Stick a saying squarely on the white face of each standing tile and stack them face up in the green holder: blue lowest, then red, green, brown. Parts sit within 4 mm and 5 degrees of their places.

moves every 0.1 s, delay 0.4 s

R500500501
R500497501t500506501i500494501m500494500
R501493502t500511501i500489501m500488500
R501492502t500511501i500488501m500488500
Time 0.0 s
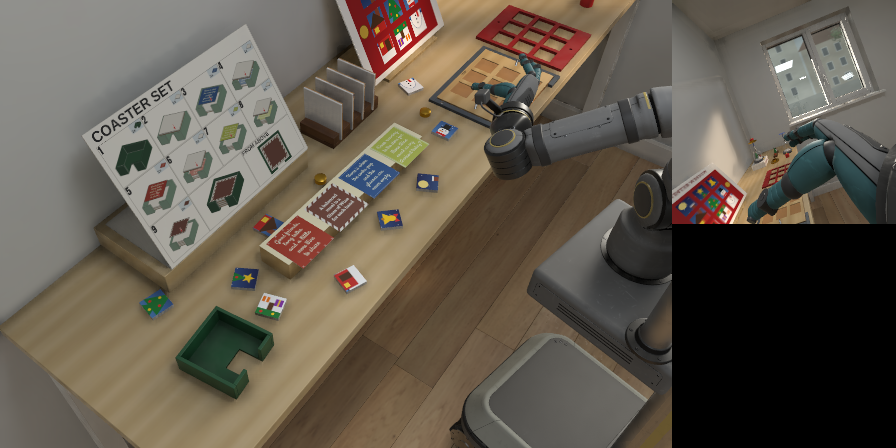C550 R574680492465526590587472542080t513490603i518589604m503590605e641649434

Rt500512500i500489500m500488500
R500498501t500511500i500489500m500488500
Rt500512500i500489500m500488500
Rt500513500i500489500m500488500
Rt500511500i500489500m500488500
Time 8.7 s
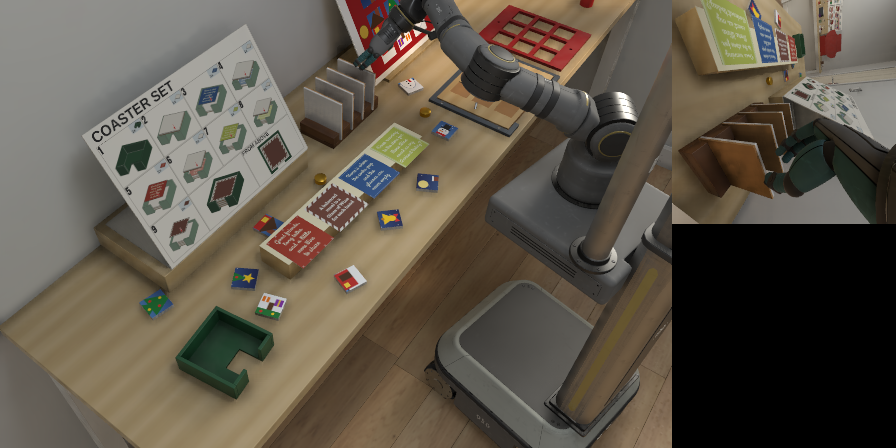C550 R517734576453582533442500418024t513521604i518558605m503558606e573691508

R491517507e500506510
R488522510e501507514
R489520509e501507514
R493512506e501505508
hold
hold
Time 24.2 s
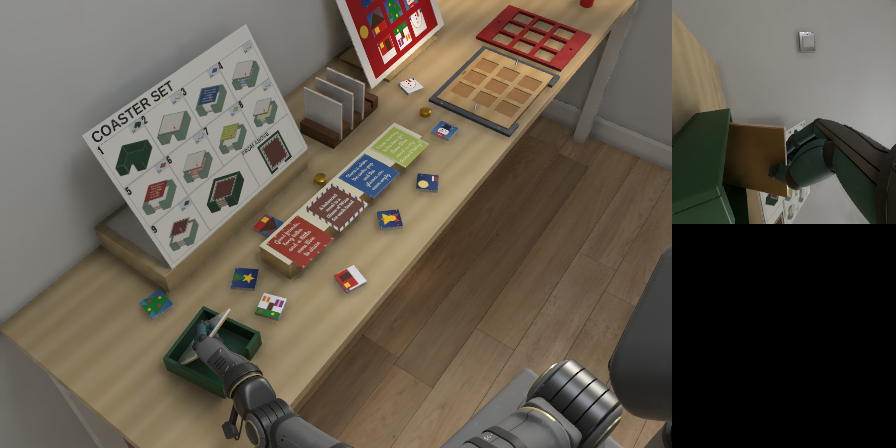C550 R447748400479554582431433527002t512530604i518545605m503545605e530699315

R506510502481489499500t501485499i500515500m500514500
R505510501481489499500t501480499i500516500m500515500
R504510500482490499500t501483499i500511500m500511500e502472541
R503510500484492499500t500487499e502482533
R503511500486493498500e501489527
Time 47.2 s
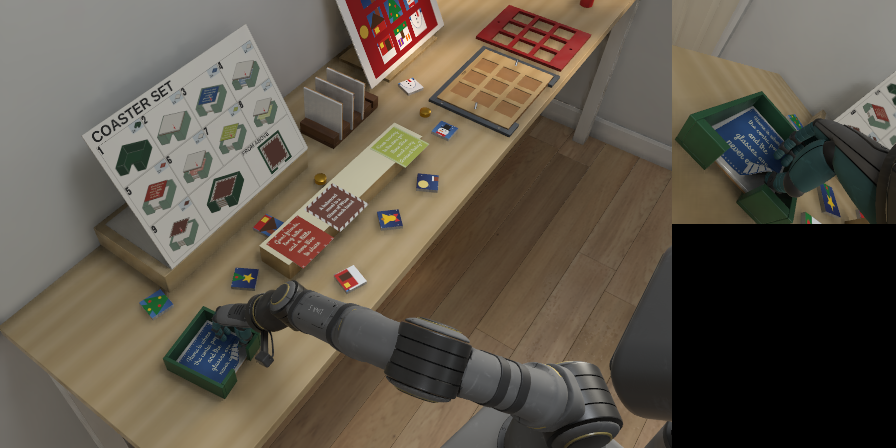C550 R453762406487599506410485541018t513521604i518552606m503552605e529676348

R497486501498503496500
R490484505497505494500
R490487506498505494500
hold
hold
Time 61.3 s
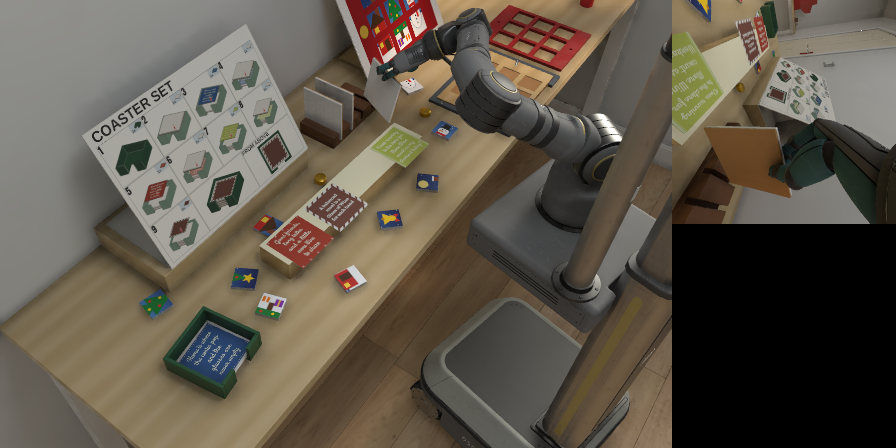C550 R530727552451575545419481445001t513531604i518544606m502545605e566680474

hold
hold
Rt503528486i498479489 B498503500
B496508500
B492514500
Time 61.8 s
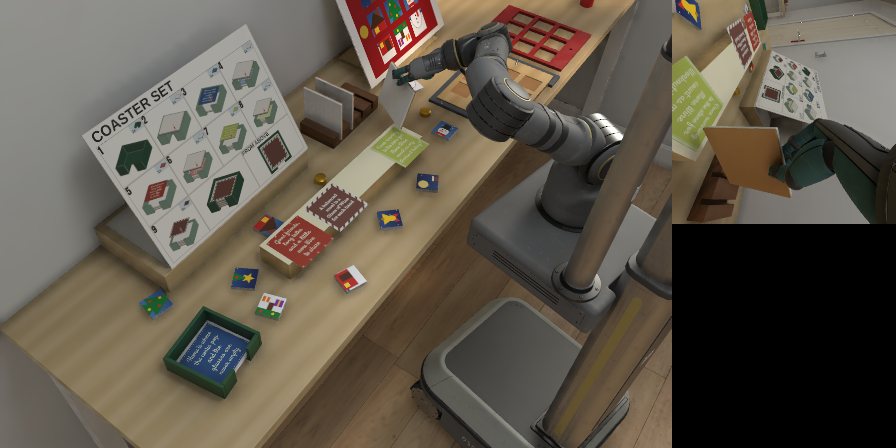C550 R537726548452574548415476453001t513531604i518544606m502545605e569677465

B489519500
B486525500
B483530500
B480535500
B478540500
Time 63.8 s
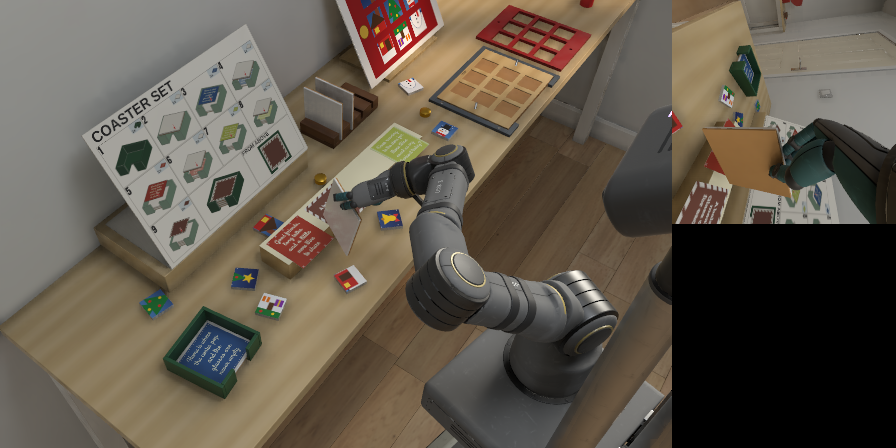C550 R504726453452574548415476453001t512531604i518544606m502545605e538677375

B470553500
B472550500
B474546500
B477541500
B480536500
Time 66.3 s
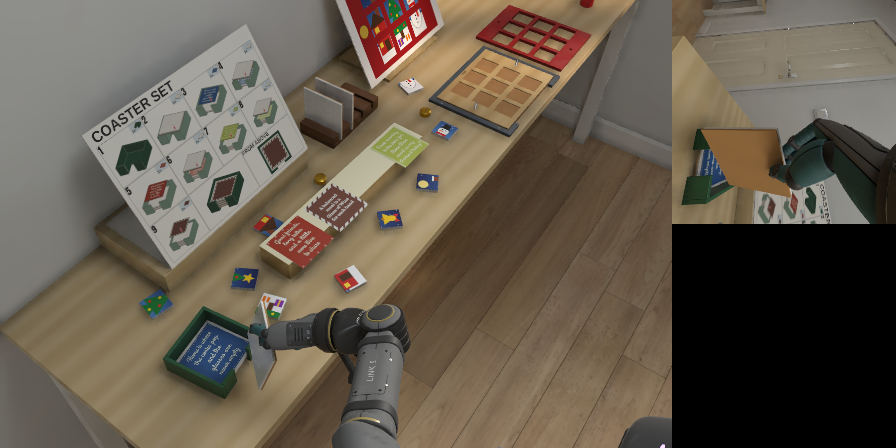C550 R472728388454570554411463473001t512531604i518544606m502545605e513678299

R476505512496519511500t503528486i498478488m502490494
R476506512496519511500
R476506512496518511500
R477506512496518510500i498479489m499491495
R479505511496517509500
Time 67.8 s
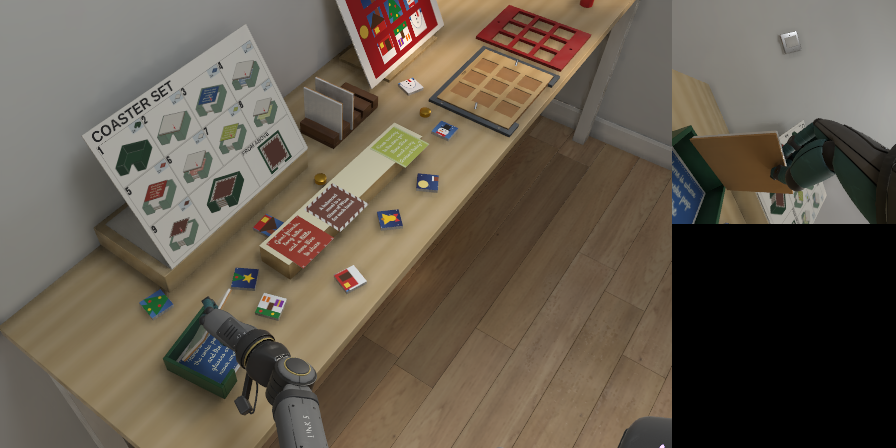C550 R450735400469565569430435531001t510530604i518542605m502546605e509692293

R501499501
hold
hold
R500501502499503503500
R500503502498505506500
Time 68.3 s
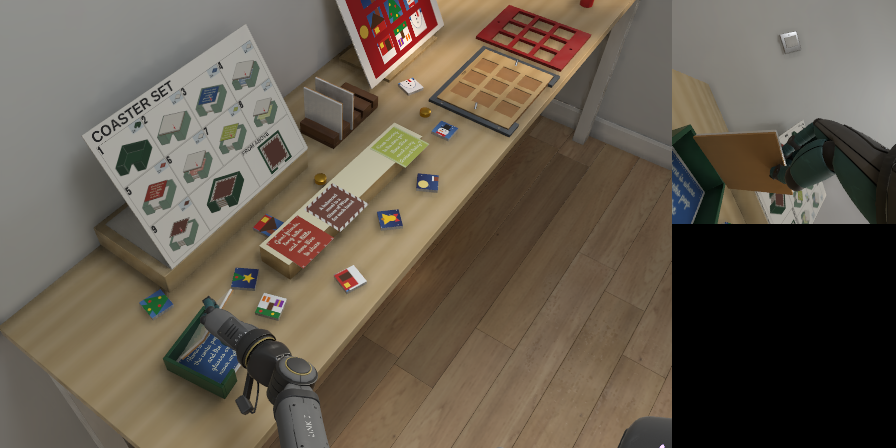C550 R450734400469565569430435530001t511530604i518543605m501545604e509692293

R500504502497506508500
R500505502497506508500
R500506502i498480489m503488494
R501508502500502502500
R501509503501502500500
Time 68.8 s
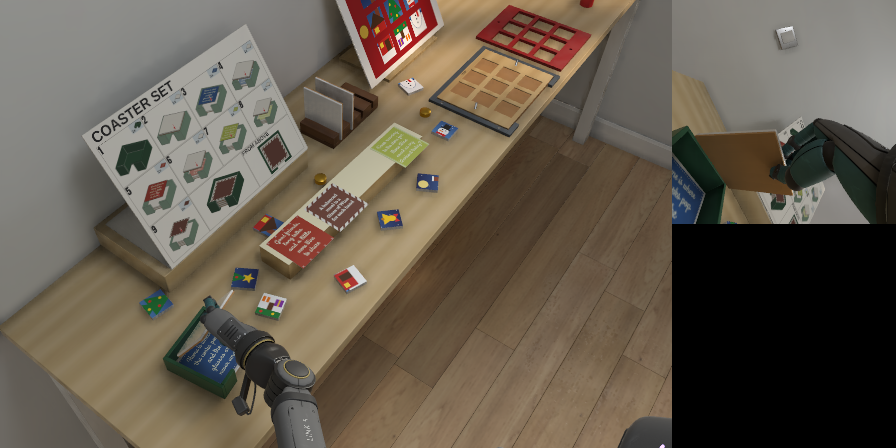C550 R450735401469565569435432534001t511530604i518543605m501545604e508694292

R501509503502502499500t506529486m500491495
R497511500503502499500e498523495
R495513498504503498500e500532490
R493514496505504498500
R492513496505504498500
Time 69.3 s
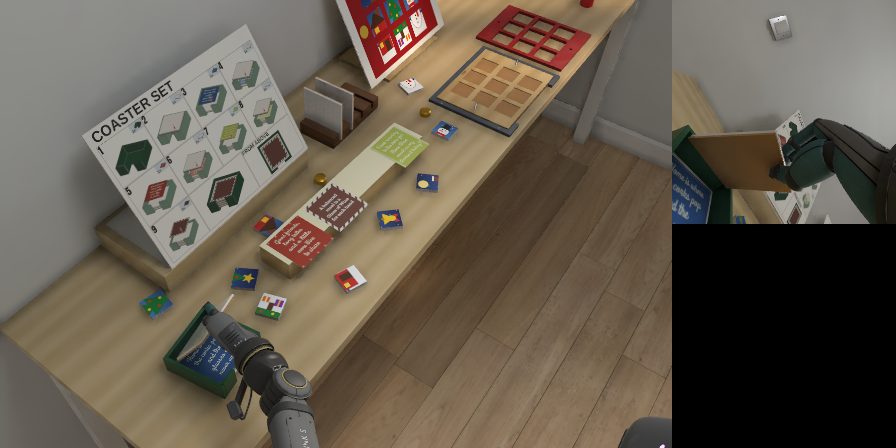C550 R450739401469564570441430539001t511530604i518543605m506545605e507699291

R495509498t507529485
R498504499501501499500
hold
R500500501
Rt508529485m499490494
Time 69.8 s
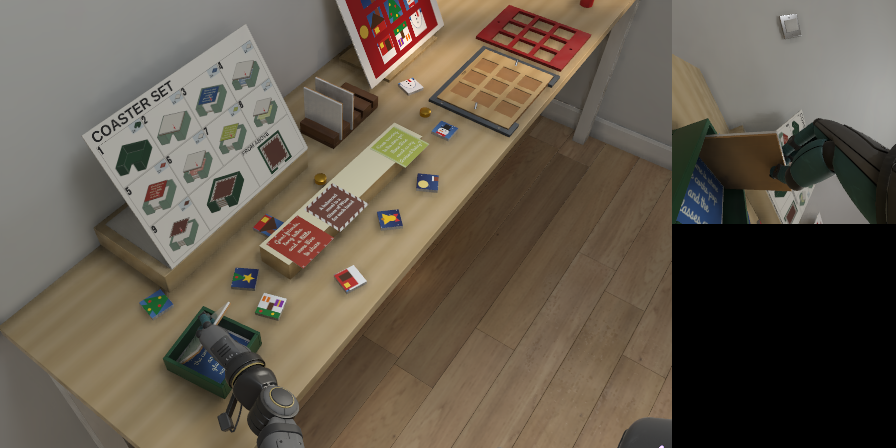C550 R447745400475560576440429537001t511531604i518543605m505546605e507713288

R501501501500499499500t506522491i498484493m499492496
R501502501497495497500t502508498i499495498m500497499
R502503501493490494500t499500500i500500499m501501500
R504505500488487495500t499499499i499501499m501502500
R505507500484486496500t499499499i500501499m501503500
R505509500482487498500t500498499i500502499m500503500
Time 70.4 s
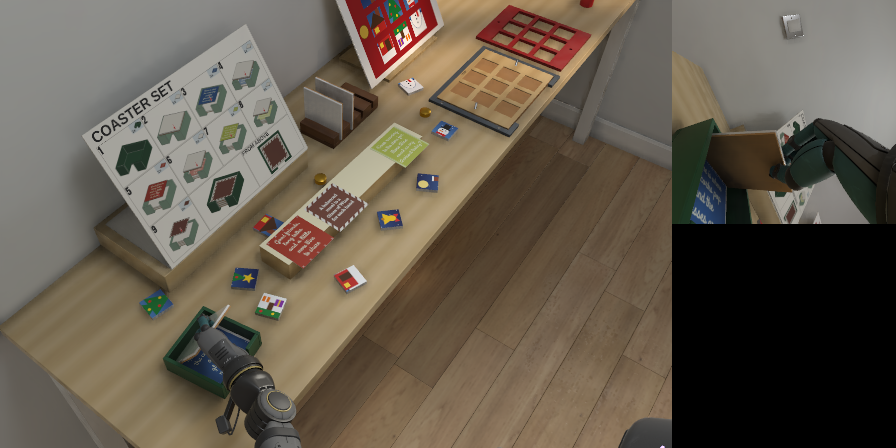C550 R447746400476560576440429537001t512531604i518543605m504546605e508716287

R505510500481488499500t500495500i500507500m500506500
R505510501481489499500t501489500i500516500m499511500
R505510501482490498500t502482500i500518500m499515500
R505510501484491498500t502482500i500514500m499513500e506481532
R504510501486493498500t502485499m499508500
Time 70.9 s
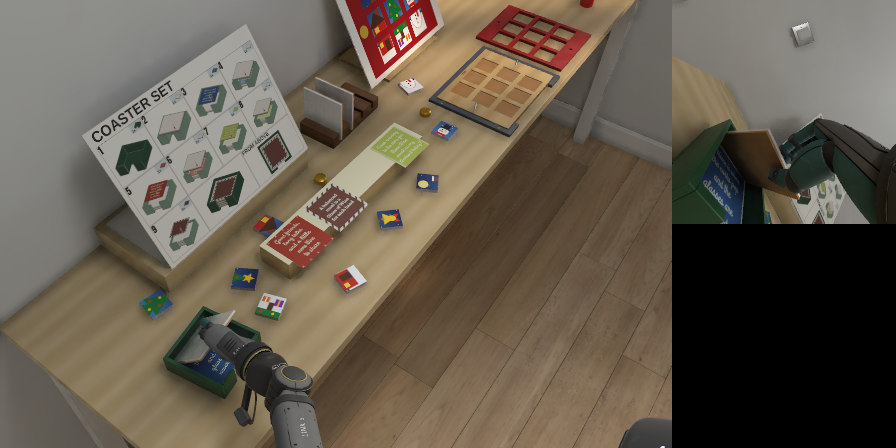C550 R448749399468574559429440536007t511527604i518546605m505548605e506693299

R504511501487495497500
R504512501489496496500t501496500
R503511501491497497500t501500500
R504511500493498497500t500503501
R505510499495498498500t499505501
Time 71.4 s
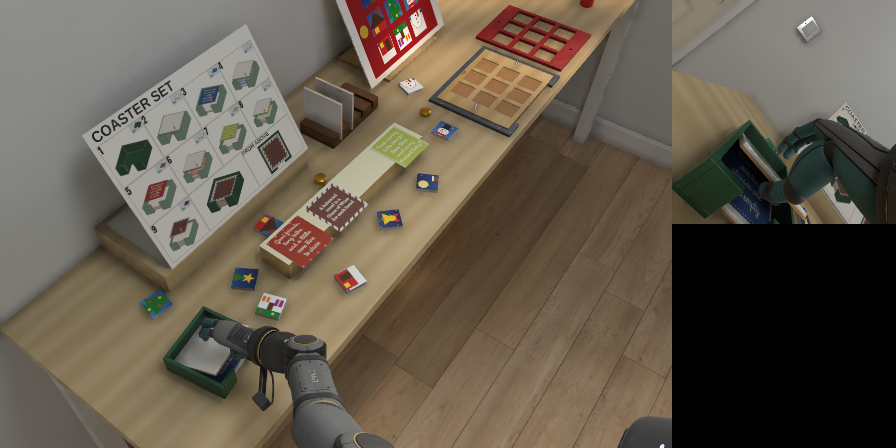C550 R450754398463587532422452540045t513507604i518565605m504564605e509681315

R505509498t499507501
R506507498t499507500
R507504497t499507500
R510499496500500501500t499505500
R513491495501500503500
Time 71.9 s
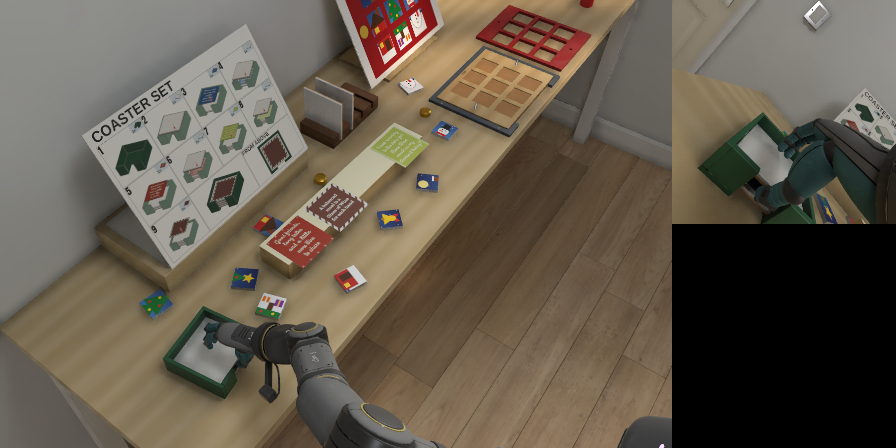C550 R452760398466592518418462542049t514504604i518565605m504565605e510680322

R516477493504500508500e507487487
R517465492506500512500e510483484
R517461492507500514500
R515465494506500512500
R509478497504500508500
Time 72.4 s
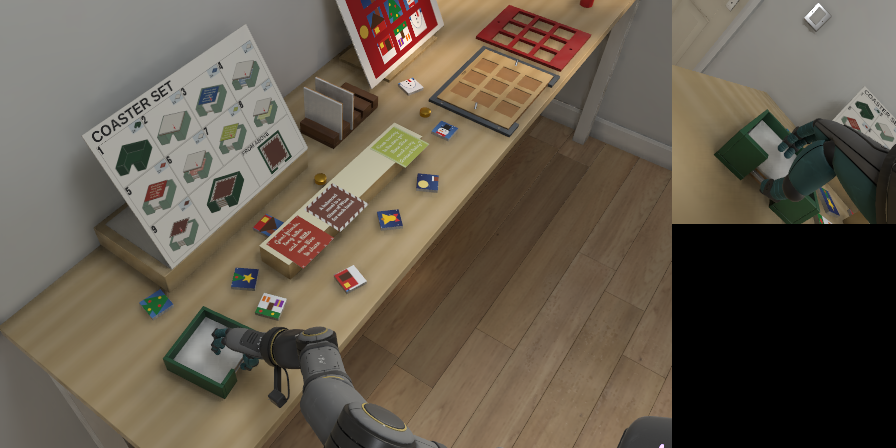C550 R456761396465592517418461541040t513512604i518565605m504565605e511679321

R504491499
hold
hold
hold
hold
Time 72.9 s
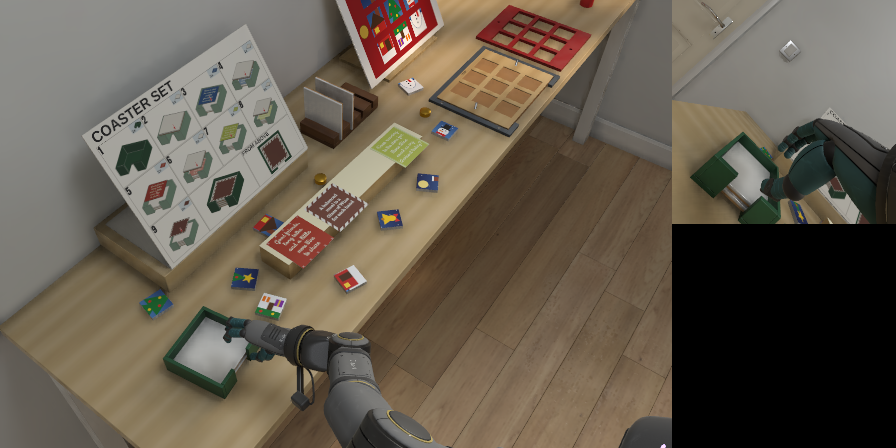C550 R462746393449582526426443537040t513513604i518565605m504565605e516671315

R500500500
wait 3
R509500514500502500500t500505500i500495500m500495500
R519500529500503500500
R527500541500504500500e495509525
R530500545500504500500t500504500i500497500m500497500e495511528
R532500547500504500500t500507499i500496500e496512531
R533499548500504500500t500501500i500499500e499512534
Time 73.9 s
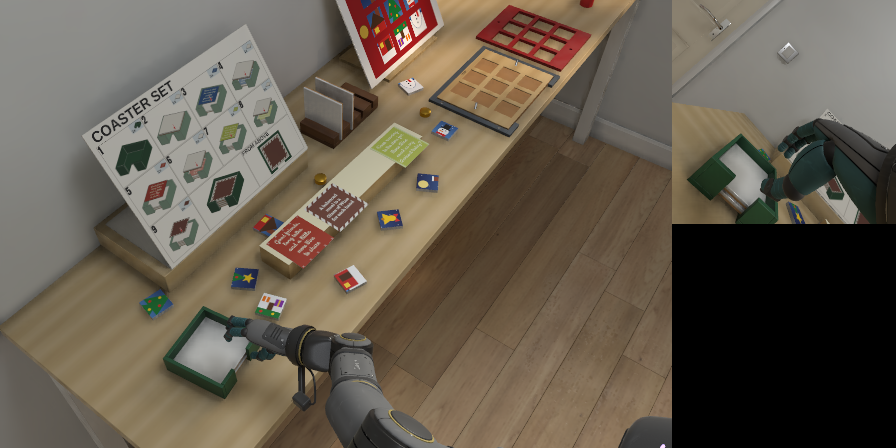C550 R463745394449582526427442537039t513514604i518565605m504565605e516671316

R533499548500504500500t500506499i500496500m500497500e501512534
R532500547500505500500t500499500i500501500m500499500e503513534
R532500547500505500500e505514534
R532500547500505500500e507515535
R532500547500504500500e509516535
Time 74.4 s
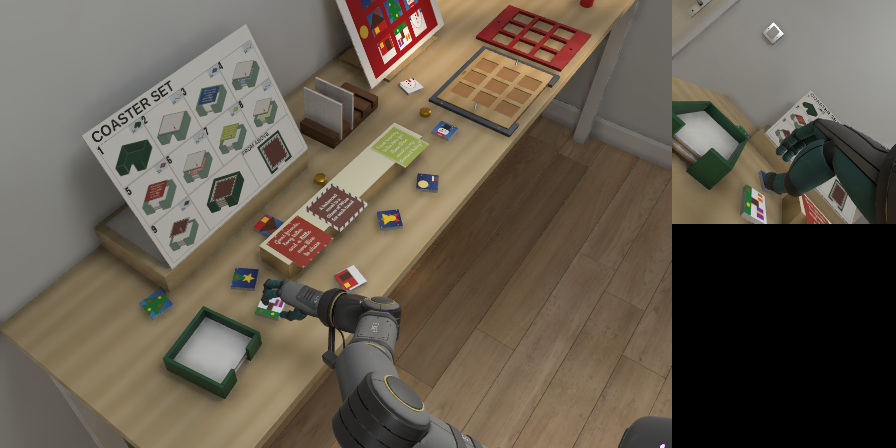C550 R476745414450582529430442541025t513521604i518558605m504559605e514676330

R532499547500504500500e512516535
R531501546500505500500e514518534
R529503543500505500500e515518531
R519510532
R509516520
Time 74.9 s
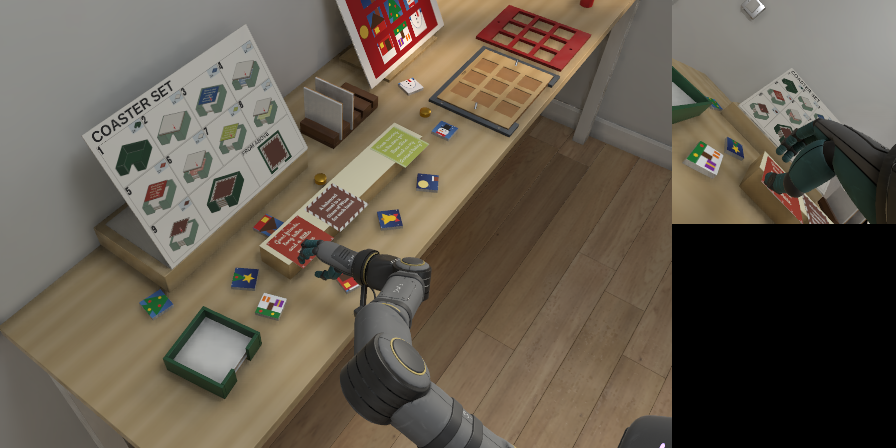C550 R491745437453582532433443547025t513521604i518559605m504558605e517683346

R502514509
hold
hold
R500500500
hold
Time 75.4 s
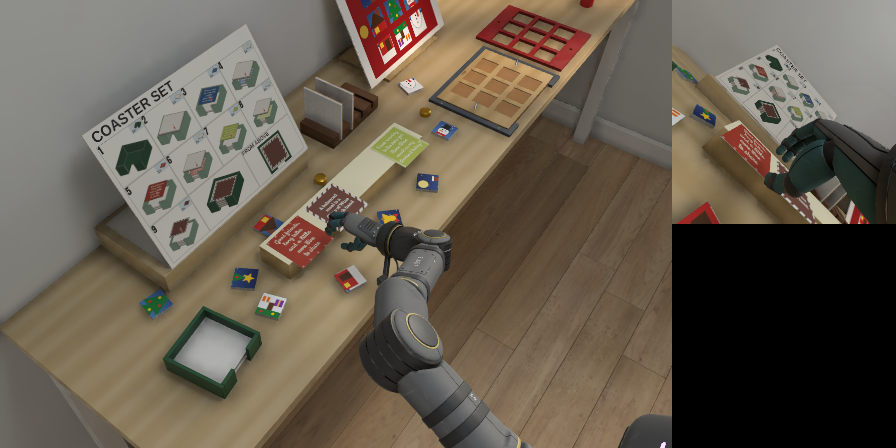C550 R502749454455582534435443550026t513520604i518559605m504558605e523691360

R500501501
R497508503
R493516506
R488516509
R485511512501501501500
R484503513
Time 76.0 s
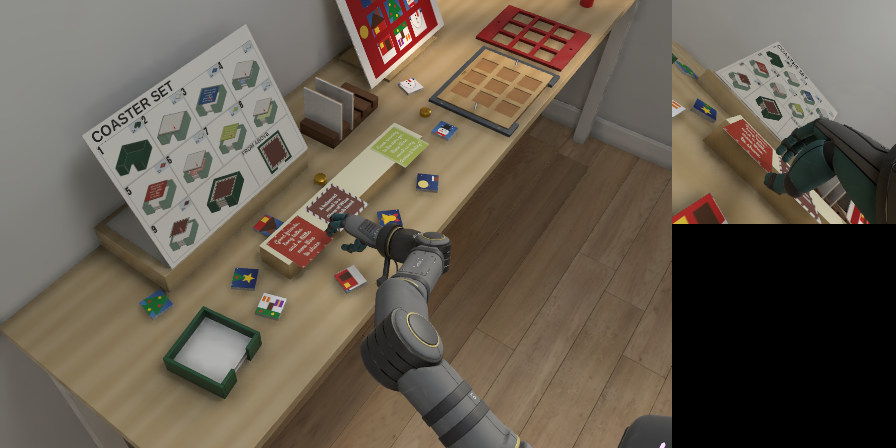C550 R502751455455582535435443550026t513520604i518559605m504558605e523692361

R485499511
R491493507500500500500
R497490503
R500491501
hold
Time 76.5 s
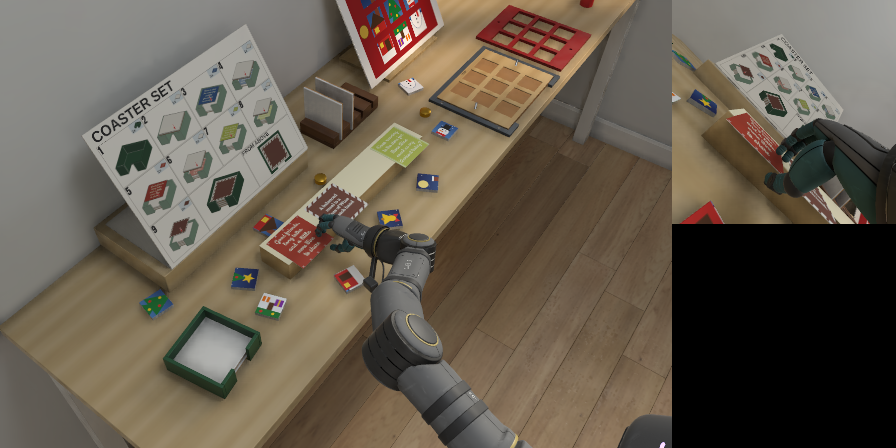C550 R496756460454582535436442550026t513520604i518559605m504558605e524698363

hold
hold
Rt500501500i500498500m500498500
Rt500504500i500496500m500495500
hold
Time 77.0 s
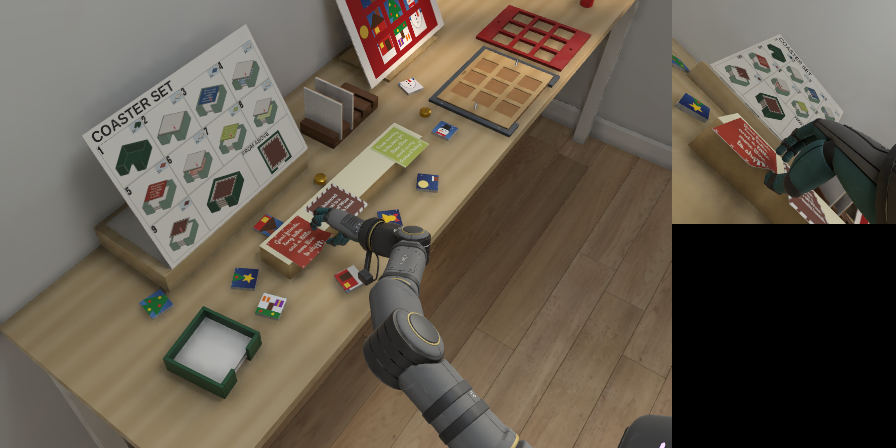C550 R494753461455582535436442550026t513520604i518559605m504558605e524697364

Ri500496500m500495500
Rt500503500i500496500m500495500
Ri500496500m500495500
Rt500503500i500496500m500495500
Rt500503500i500496500m500495500
Rt500503500i500496500m500495500
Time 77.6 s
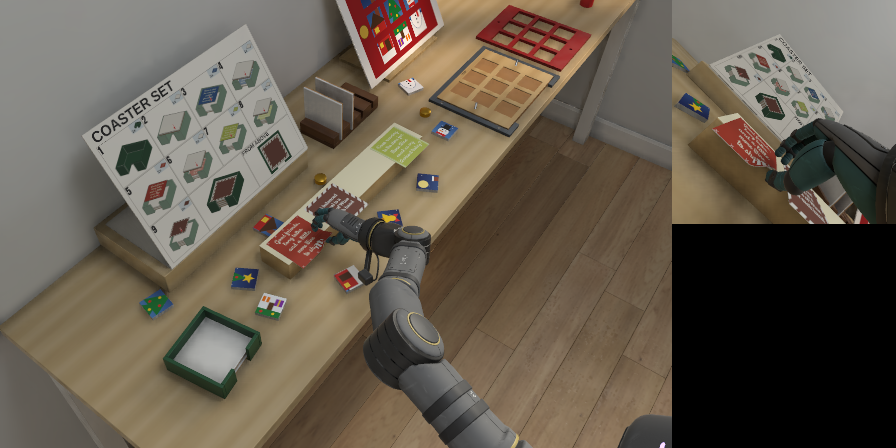C550 R495753461454582535436442550018t513524604i518555605m504554605e524697364

Rt500503500i500496500m500495500
Rt500503500i500496500m500495500
Rt500504500i500495500
Ri500495500
Rt500501500
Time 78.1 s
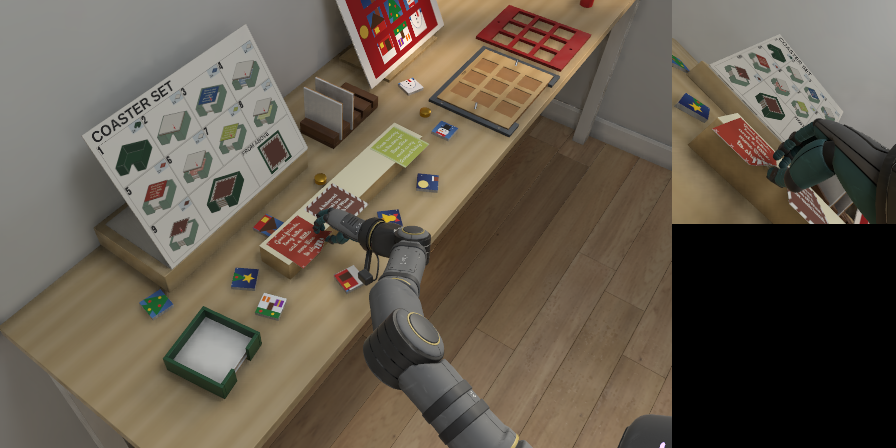C550 R494753461454582535436442550008t513527604i518549605m504546605e524697364

Rt501510496i499494497m500496497
Rt502520491i499488493m500492495
Rt503528485i499484490m500489493
Rt503525487
R501499499501500499500t503525487i497486492m501489494
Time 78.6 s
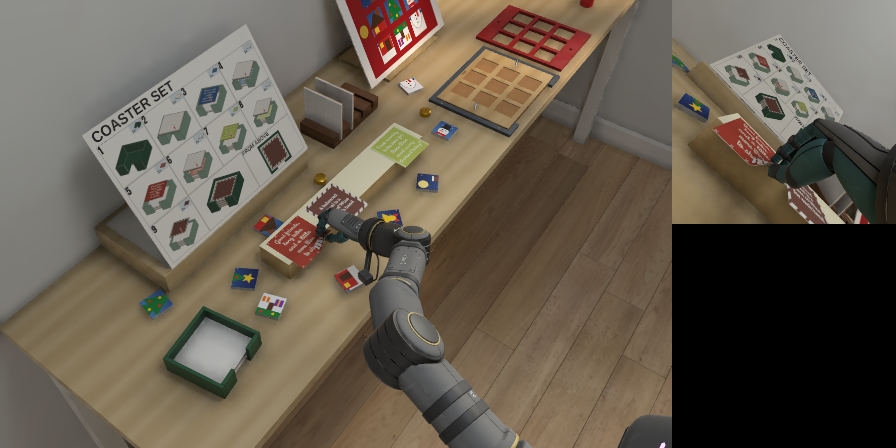C550 R495753461454582535436442550000t513530604i518543605m504543606e524697364

R499498498505500496500i499485492e493500493
R498496496510500492500
R496495495514500489500
R496495494516500487500
R496496494516500487500
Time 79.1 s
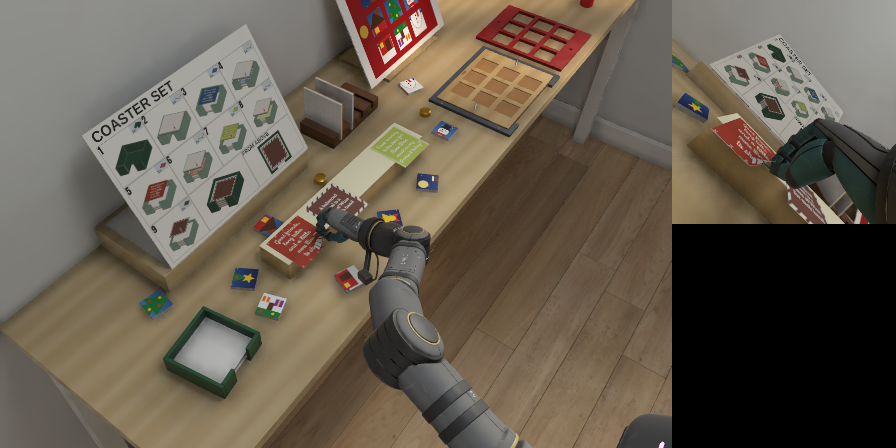C550 R494753461455582536435442550000t513534603i517541604m505542605e524697363

R496497493516501487500
R496498493517501487500e483505480
R495499492517500487500e483507479
R495499492517500487500m503488493e484509480
R495500492516500487500e486510482
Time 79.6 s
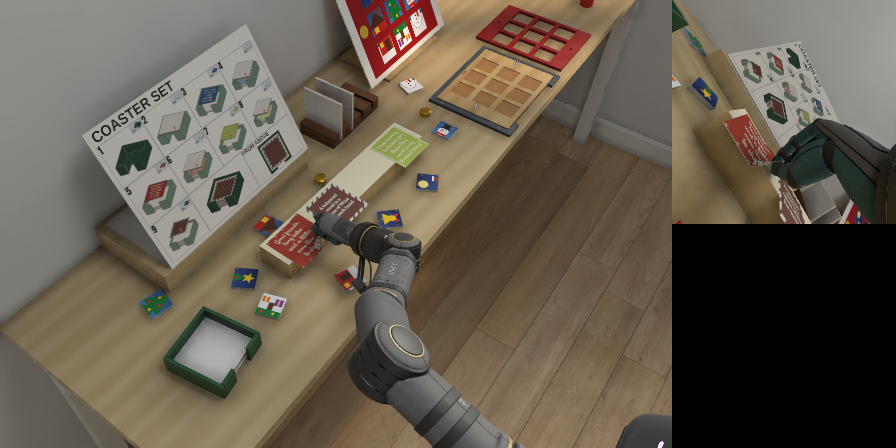C550 R493752460468579553426445538000t512534603i516541604m502542605e518696357

R495501492516500487500e486512480
R495502492516500487500
R496503493515500488500
R496503493513500490500
R498503495508500494500
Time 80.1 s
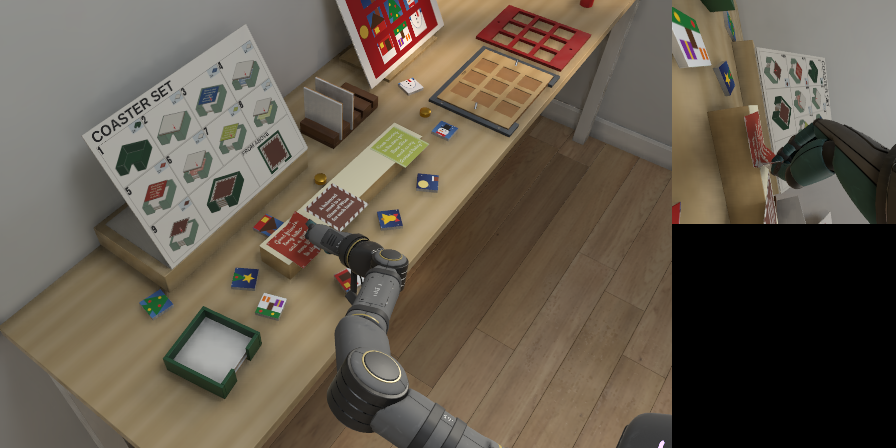C550 R491751458484567573415453524000t512534603i516541604m503542605e511699349

R499501497
R499494498i500487493
R498487498
R496481499500500500500
R495480499
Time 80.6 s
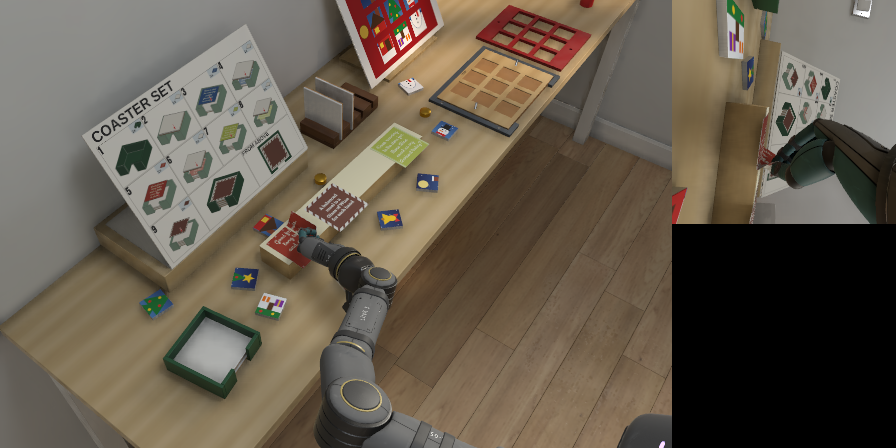C550 R490752456494551586408464515000t512534603i516541604m503542605e507706342

R495477501497501502500
R497474501493501504500
R499475502488501508500e509474504
R501480503484501510500e512475509
R502484504482501512500e514477512
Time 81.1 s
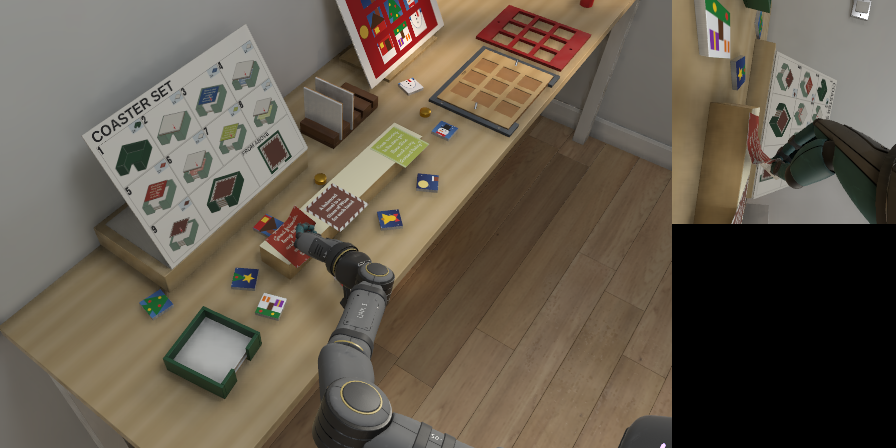C550 R488746456494550586408464514000t513534603i517541604m503541605e507702340

R502485504482500512500
R503485503482500512500
R503485504481501512500
R503486504481501512500
R503486504481501512500
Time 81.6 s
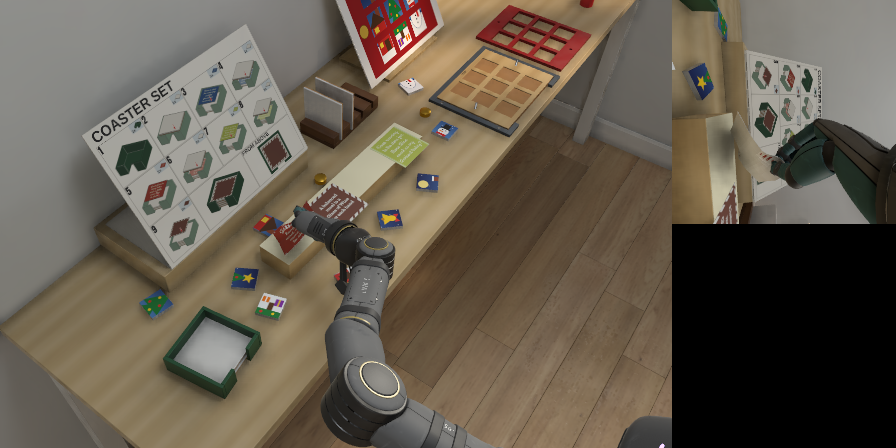C550 R487736456488565575413457524000t513534603i517541604m503541605e511691343

R503486504482500512500
R503486504482500512500
R503487504483501511500
R502489503484501510500
R502493502489501506500
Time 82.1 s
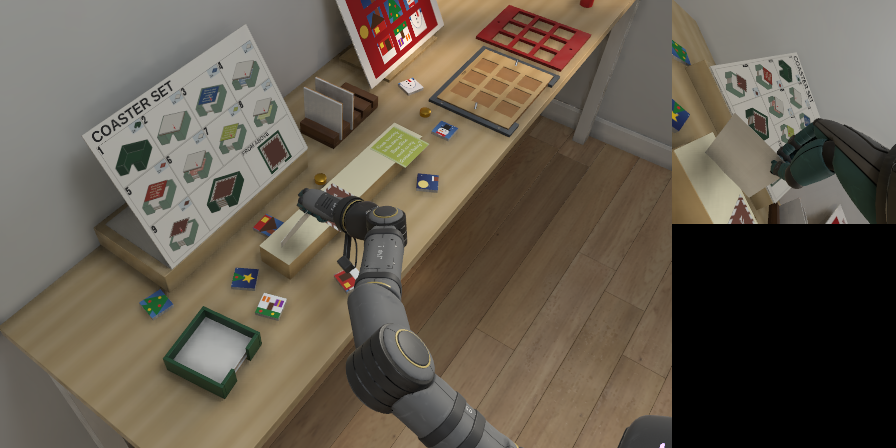C550 R488731457475581553423450539000t513534603i517541604m503541605e519682349

R501497501495500503500
hold
hold
R490501489500498500500e493499491
R479502476500497500500e488494482
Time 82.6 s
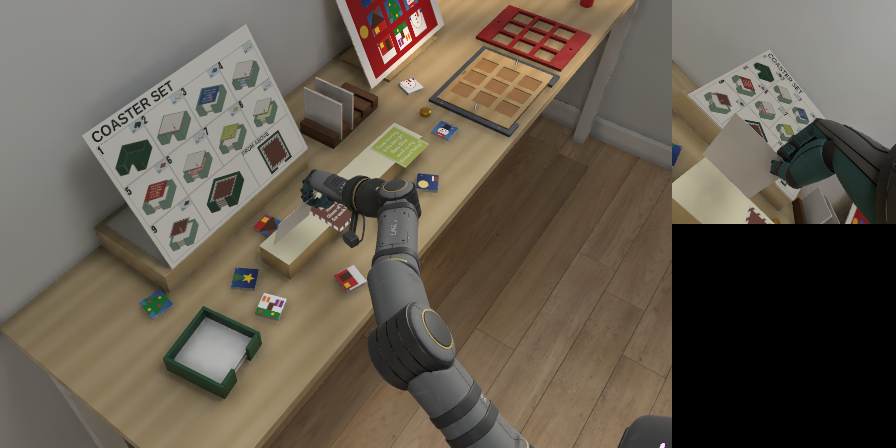C550 R489725458461587532432450553000t513534603i517541604m503541605e525680355

R469503465500496500500e486490474
R466504460500496500500e488488471
R465505458500495500500e489489470
R464504458500495500500
R464504458500495500500
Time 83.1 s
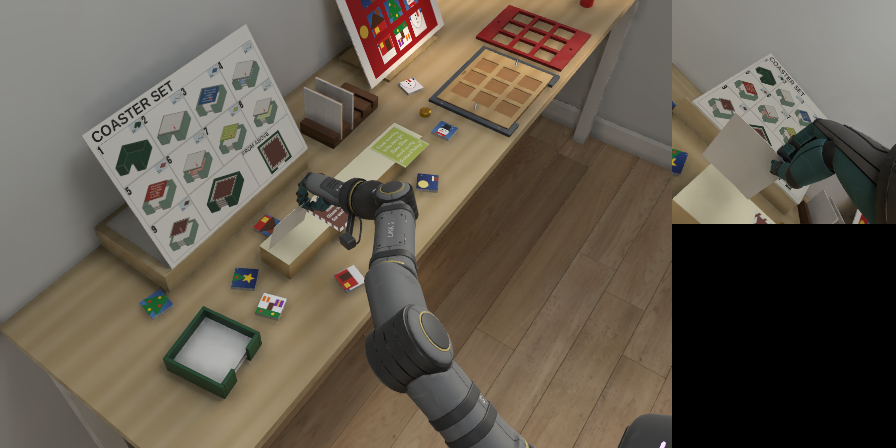C550 R485726454460587530431450552000t513534603i517541604m503541605e523680353

R464505458500495500500
R464505458500495500500e494494474
R464505458499495500500e494497474
R465505459499495500500
R467506461500495500500
